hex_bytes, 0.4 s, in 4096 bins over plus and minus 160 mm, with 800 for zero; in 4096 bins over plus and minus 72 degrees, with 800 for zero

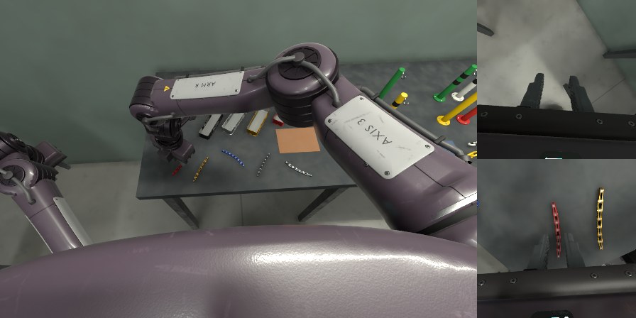R -185 608 317, -6 100 5, 87 8 -49, 22. L -523 578 263, -21 95 23, 63 -5 78, 36. Camera 1425, 0 88 47, 100 0 0

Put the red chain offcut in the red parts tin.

7FC80A90E7F87FB800CCF800800800800800800ACA
